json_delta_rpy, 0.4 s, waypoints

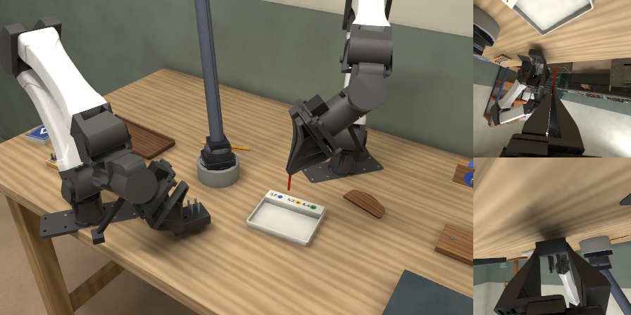R 170 -141 37, -15 72 -67, -98 -22 -1, 49. L 244 74 169, -8 -80 -59, 100 -7 -4, 3. Camera 842 -225 630, -79 25 -55, 30 95 0

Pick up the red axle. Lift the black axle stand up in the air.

{"right": {"position": {"x": 29.8, "y": 27.4, "z": 27.8}, "rotation": {"roll": -0.3, "pitch": -0.8, "yaw": -5.8}, "grip": 0.53}, "left": {"position": {"x": 45.3, "y": -45.0, "z": 34.0}, "rotation": {"roll": -0.8, "pitch": -1.5, "yaw": -0.7}, "grip": 0.00}}
